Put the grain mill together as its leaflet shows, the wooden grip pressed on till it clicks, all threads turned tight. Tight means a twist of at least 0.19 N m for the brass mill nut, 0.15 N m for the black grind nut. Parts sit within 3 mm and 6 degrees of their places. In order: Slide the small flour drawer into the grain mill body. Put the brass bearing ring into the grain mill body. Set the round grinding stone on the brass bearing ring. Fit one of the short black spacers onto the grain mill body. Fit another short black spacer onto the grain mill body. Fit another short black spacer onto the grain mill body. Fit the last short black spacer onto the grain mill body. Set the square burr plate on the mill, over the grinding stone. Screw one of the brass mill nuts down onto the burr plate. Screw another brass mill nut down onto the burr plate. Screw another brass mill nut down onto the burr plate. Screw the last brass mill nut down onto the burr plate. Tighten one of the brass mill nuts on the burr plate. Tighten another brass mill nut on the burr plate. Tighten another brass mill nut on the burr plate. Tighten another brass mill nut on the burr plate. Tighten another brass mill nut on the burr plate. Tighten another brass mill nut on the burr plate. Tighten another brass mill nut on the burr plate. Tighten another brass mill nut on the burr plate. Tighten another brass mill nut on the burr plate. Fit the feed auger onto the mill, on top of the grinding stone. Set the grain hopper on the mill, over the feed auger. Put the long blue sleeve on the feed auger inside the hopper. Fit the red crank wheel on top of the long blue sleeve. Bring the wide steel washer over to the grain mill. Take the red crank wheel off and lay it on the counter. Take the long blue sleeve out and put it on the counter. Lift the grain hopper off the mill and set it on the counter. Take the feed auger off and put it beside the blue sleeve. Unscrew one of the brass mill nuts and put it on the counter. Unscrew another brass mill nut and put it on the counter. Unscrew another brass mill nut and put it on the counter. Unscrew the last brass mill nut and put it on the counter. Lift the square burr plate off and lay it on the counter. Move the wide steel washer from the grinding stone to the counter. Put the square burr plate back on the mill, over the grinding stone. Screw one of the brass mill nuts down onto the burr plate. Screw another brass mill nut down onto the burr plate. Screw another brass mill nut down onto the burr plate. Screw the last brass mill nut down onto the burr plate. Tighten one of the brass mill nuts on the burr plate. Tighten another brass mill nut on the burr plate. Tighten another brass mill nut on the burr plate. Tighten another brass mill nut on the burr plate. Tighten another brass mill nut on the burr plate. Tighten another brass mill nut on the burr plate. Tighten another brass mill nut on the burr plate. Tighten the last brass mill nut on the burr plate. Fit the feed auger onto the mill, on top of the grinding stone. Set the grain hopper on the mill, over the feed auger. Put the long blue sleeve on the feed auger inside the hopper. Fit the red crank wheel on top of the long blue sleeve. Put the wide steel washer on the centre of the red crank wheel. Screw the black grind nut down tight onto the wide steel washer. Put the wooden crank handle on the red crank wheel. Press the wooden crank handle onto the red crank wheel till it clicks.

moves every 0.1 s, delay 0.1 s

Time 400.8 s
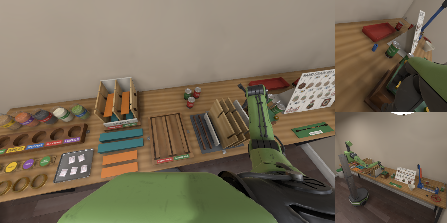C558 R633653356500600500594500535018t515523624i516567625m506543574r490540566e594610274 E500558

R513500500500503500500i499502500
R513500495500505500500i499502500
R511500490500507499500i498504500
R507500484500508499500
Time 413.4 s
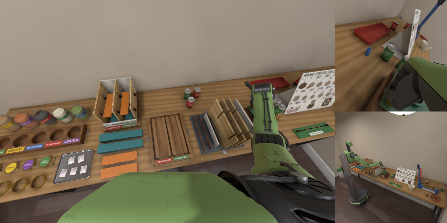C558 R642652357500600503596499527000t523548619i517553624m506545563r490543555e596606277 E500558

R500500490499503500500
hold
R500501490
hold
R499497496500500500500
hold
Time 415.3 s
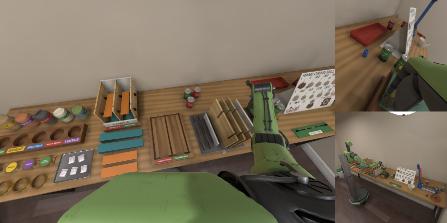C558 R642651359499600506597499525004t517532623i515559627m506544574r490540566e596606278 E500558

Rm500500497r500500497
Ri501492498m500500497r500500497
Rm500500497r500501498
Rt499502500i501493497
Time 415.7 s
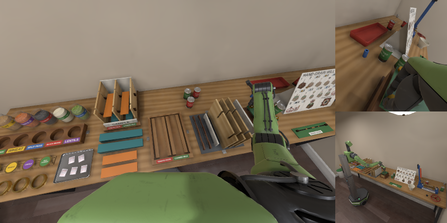C558 R642651359499600506597499525003t516532623i516557627m506544571r490540563e596606278 E500558

Rt499498501i501499499m500500501r500500501
Rt499493501i500510499m500500504r500499503
Rt499490501i499515499m500500505r500499504
Rt499491500i499515499m500499503
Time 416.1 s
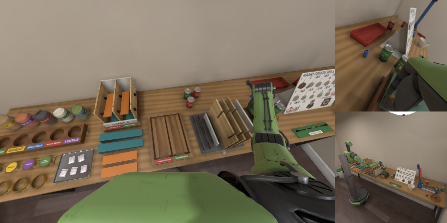C558 R642651359499600506597499525005t516531624i516558626m506544571r490541563e596606278 E500558

Rt500495500i499508500m500500502r500500502
Rt500499500
hold
Ri500499500
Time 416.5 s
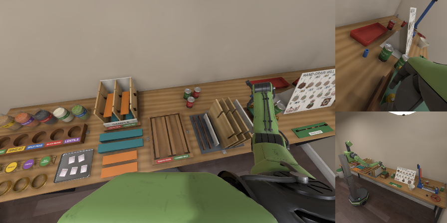C558 R642651359499600506597499525020t515523624i515572626m506544574r490540566e596606278 E500558

R500499499
R500495499500501500500
R499483500500503500500
R494471504499502500500
R482466513499496501500
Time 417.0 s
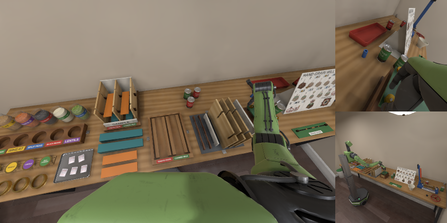C558 R642648359499600506597499523019t515523624i515571626m506544574r490540566e596606278 E500558

R471467521498489501500
R465468525498485501500
R463469526497483501500
R463469524498482500500
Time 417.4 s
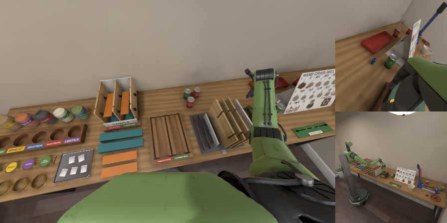C558 R631634366497600504594501535019t515523624i515571626m506544574r490540566e594603284 E500558

R463468523499482500500
R463467520499482499500
R465466518499483499500
R469469515499485499500
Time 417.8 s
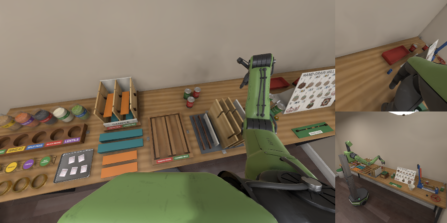C558 R616621375497600500582502558019t515523624i515571626m506544574r490540566e587601292 E500558

R475475512500487499500
R486486507500493499500
hold
R500500500500500500500
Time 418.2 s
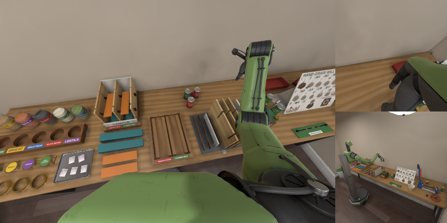C558 R606611379499600499570501571019t515523624i515571626m506544574r490540566e583598298 E500558

R500500500
B500500498
B500500488
B500500471
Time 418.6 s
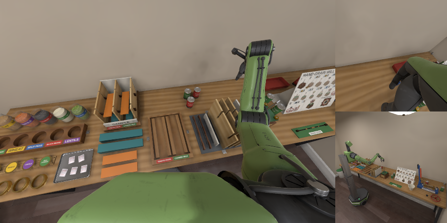C558 R606610379499600499570501571019t515523624i515571626m506544574r490540566e582598298 E500558

R502500499 B500500453
B500500440
B500500433
R500500499 B500500432
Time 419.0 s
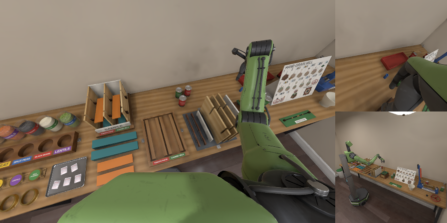C558 R606611379500600499570501571019t515523624i515571626m506544574r490540566e585598296 E500558

B500500436
B500500445
B500500459
R499500501 B500500477
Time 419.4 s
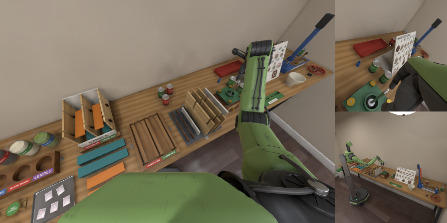C558 R606611379499600499570501571019t515523624i515571626m506544574r490540566e583598298 E500558

hold
R497499501
hold
hold
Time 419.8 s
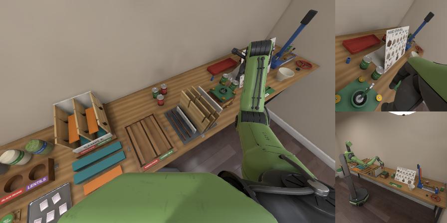C558 R606611380499600499570501571019t515523624i515571626m506544574r490540566e582598298 E500558

hold
R506511504498495497500
R511524510497490495500
R515534513495487493500
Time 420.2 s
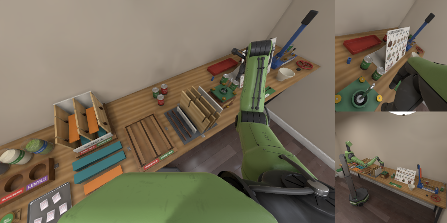C558 R607612380501600499568500573019t515523624i515571626m506544574r490540566e582598298 E500558

R517537512495486492500
R518538510495485491500
R517539507496485491500
R516539505496486491500
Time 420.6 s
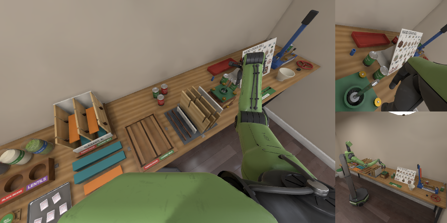C558 R615629385515599492550500587019t515523624i515571626m506544574r490540566e582599298 E500558

R514537503496486491500
R512531501496489493500
R509523499497492494500
R505512500499495497500
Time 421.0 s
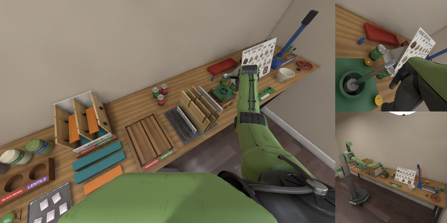C558 R621642386526596490535500594019t515523624i515571626m506544574r490540566e582599297 E500558

hold
hold
hold
R499506499500497498500
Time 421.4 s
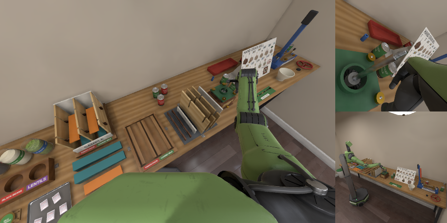C558 R622645386529595490531500595019t515523624i515571626m506544574r490540566e582599297 E500558

R499512499499493496500
R499514499498491495500
R499513500499491495500
R498512500500493495500
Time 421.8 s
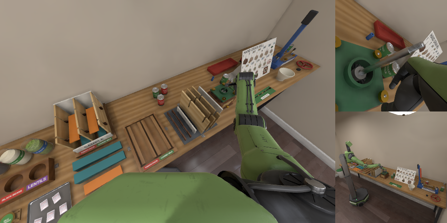C558 R622649386536593492522501598019t515523624i515571626m506544574r490540566e581601296 E500558

R499509500500495497500
R500504500500497498500
hold
hold
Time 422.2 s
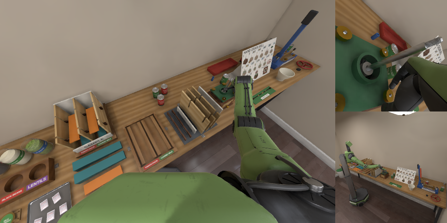C558 R622653386540591494515500599019t515523624i515571626m506544574r490540566e581603295 E500558

hold
Rt500505500i500495500
hold
Ri500494500
Rt500504500i500494500
Rt500504500i500494500
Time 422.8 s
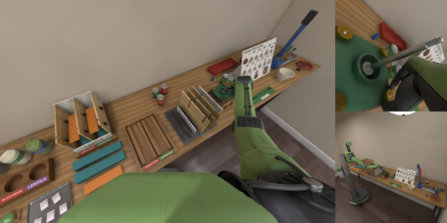C558 R622653386540591494515500599012t515528624i515566626m506544574r490540566e581603295 E500558

Rt500504500i500499500
Rt500506498i501492497
Rt501518494i503479492m500500497r500500497
Rt503529488i506469486
Rt503531486i506467484m500500497r500500497
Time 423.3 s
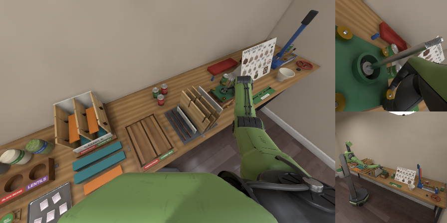C558 R622653386540591494515500599009t515530624i515563625m506544574r490540566e581603295 E500558

R500499500500503502500t503532486m500500497r500500497
R500499500501509507500t503531487m500500497
R501499501502513510500m500500497r500500497
R501499501503515510500i505467484m500500497r500501497
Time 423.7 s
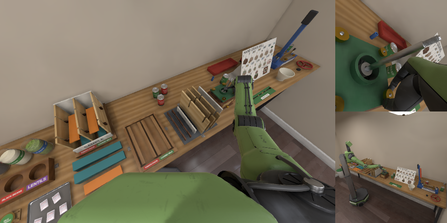C558 R622653386536593492521500598007t516531624i516563625m507544570r490540561e581602296 E500558

R501499500504515510500
R502499500504516510500t506532486i505468485m500500497r500501497
R502499499504516510500
R502499499504516509500i505469485m500500497r500501498
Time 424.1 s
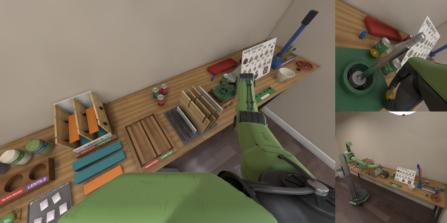C558 R623653386520598491542500591007t512530624i517561625m507544566r490541558e581598298 E500558

R502499498505515508500
R502499497506516508500t512532486m500501498r500501499
R502499497506516508500
R502499497506516508500
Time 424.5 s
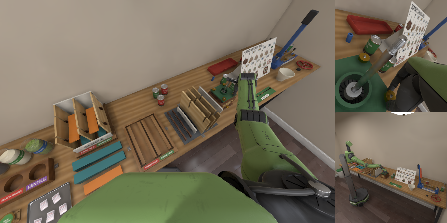C558 R623653386506600496561500579007t509531624i516561625m507545563r490542556e582597298 E500558

R502499497507516507500t514532486i505470486
R502499496508516507500
R501499496508516507500t515532486
R501500496509515506500
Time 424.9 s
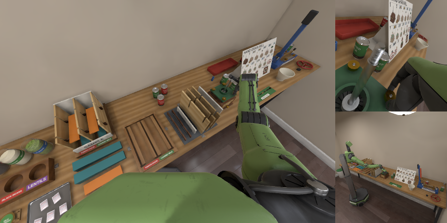C558 R623653386495600507577500563007t509531623i516562625m507545563r490543556e583599297 E500558

R501500496510515506500t516532485
R501500496511514506500
R501500496508511505500
R500500497504506503500
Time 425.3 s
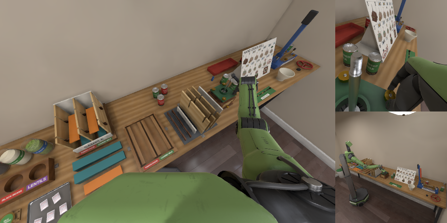C558 R623653386489597522589500546007t510531623i516562625m507545563r490543556e584603292 E500558

R500500498501502501500t516532486
hold
Rt517532486
Rt509517495i502483494
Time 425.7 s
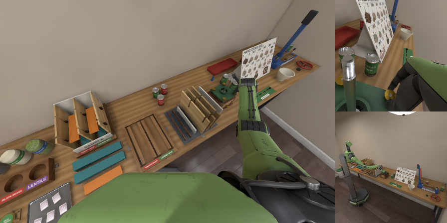C558 R623653386488596527591500542007t510532623i516563626m507545563r490543556e584604291 E500558

Rt499500500i500499500
Rt499499500i500501500
Rt500498500i500502500
Rt501497500i500503500
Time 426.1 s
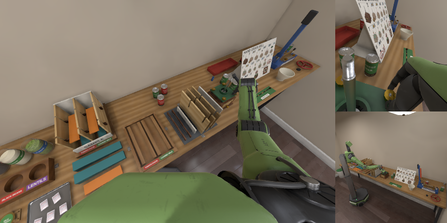C558 R623653386488596526591500542010t510530623i516565626m507545563r490543556e584604291 E500558

Rt502493500i500505499m500499503r500499502
Rt503493500i499505499m500499506r500499505
Rt505493501i499503500r500499506
Rt503498501i499500500m500500506r500499506
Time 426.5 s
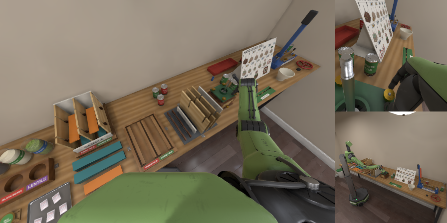C558 R623653386488596526591500541017t512524623i516570625m507544566r490542558e584605291 E500558

Rt502501501m500500505r500499505
R500499501498497499500m500499505r500499504
R500499502493492496500m499500502
R499499502490488495500m499500502
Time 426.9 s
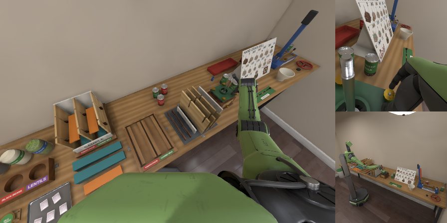C558 R623653386488596525591500542019t515523625i515570625m507544573r490540565e584604291 E500558

R499499502490486494500m500500501
R499499502490485494500
R499499502491485493500
R499499502492485493500
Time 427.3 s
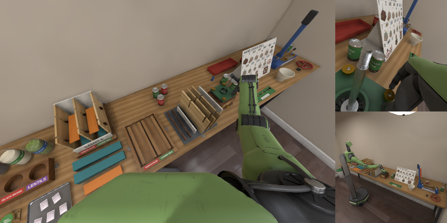C558 R623652386494600507579500561018t515524625i515570625m506543574r490540566e583599297 E500558

R499500501492485493500
R498500501493484493500
R498500502494484492500
R498500501494484492500
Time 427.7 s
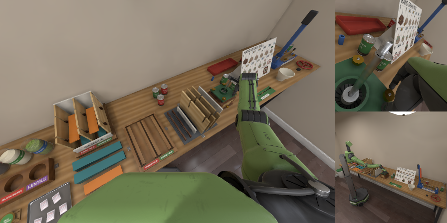C558 R623652386503600497565500576018t515524625i515570625m507543574r490540566e582597299 E500558

R498500500494485492500
R498500500495485491500
R498500501496485491500
R497500501496485491500
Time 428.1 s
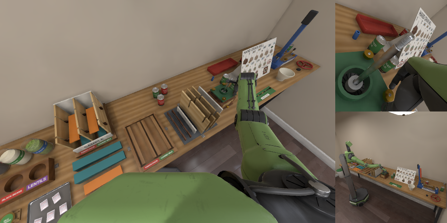C558 R623652386516598491547500588018t515524625i515570625m507543574r490540566e582598299 E500558

R497500500496485490500
R497501499496484490500
R498501499497485489500
R498500500499488492500
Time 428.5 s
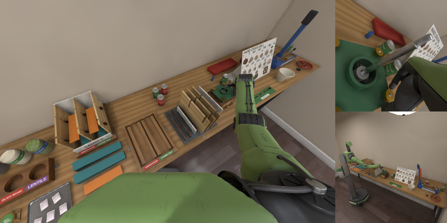C558 R622652386532594491526500597018t515524625i515570625m507543574r490540566e581601297 E500558

R499501500499494496500
hold
hold
hold
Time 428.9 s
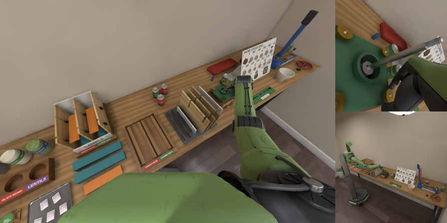C558 R622652386540591494515500599018t515524625i515570625m507543574r490540566e581603295 E500558

Rt500506500i500495500
hold
Rt500506500i500495500
Rt500505500i500495500
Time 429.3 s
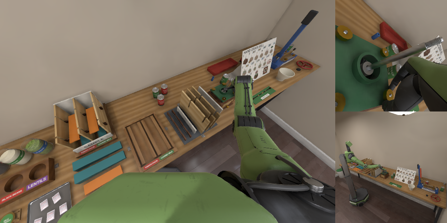C558 R622652386540591493515501599012t515528625i515566625m507543574r490540566e581603295 E500558

Rt500500499i500495500
Rt501512496i502489496m500500499r500500499
Rt503524491i504477491m500500497r500500497
Rt504534486i506469485
R500499500501503502500m500500497r500500497
R501499500502509507500m500500497r500500497
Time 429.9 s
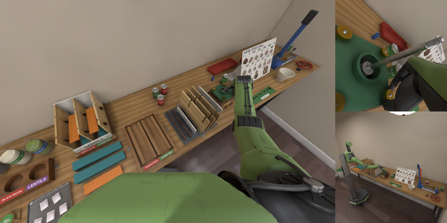C558 R622653386540591493515501599008t515530624i516563625m507543572r490540563e581603295 E500558

R502498500503514510500m500500497
R503498500503515510500m500500497r500500497
R503498500503515510500
R503498499504516510500t509534485m500500497r500501497
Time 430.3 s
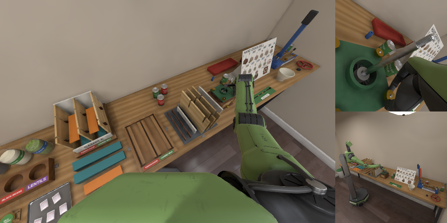C558 R622653386528596491531500595008t511530624i515562625m507544568r490540560e581600297 E500558

R503498499505516509500t511534485i506472487m500500497
R503498498505516509500
R504498498505516509500t514534485m500500497r500501499
R504499497506516508500
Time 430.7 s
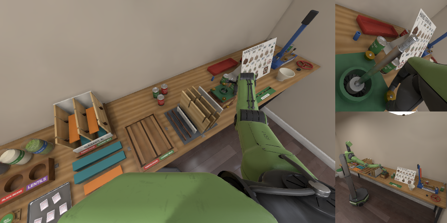C558 R622653387512599493551500586008t508530624i515562624m507544565r490541557e582597299 E500558

R506499496506516508500
R508501492506517508500t498520490i505476488m500501499r500501499
R506502490506517507500t496512495
R505503490506515506500t492484507i498510503m500500502r500500501
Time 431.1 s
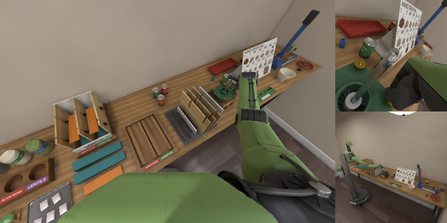C558 R623652387499600502570499572000t523550617i517554622m507544563r490542556e583597298 E500558

R504503490503510504500t492489507m499499512r500497510
R504504491t493491506
R502506493t492493505r500499507
R499508497t495497502
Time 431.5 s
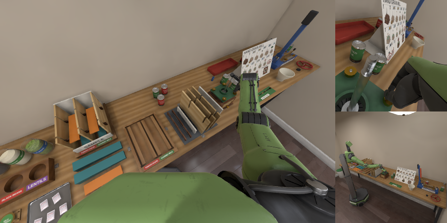C558 R624650387494599509580499561000t520546622i515564625m506543572r490540564e584599297 E500558

Rt494501500i501491498m500501500
R501502501500500500500t497513493i504478492m500500497r500500497
Rt500523487i506469486
Rt500524486i505473487m500500497r500500497
